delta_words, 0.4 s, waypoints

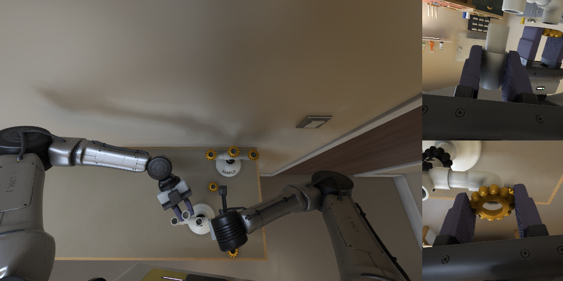R 43 634 -55, 0 100 0, 97 0 25, 46. L -82 593 -21, 44 44 -78, 87 0 49, 26. Base. Head 7 69. Camera 822, 0 93 36, 100 0 0

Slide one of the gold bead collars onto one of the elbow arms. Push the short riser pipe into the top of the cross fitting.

R right 1 down 13 close 4 L right 0 close 25 B500500500
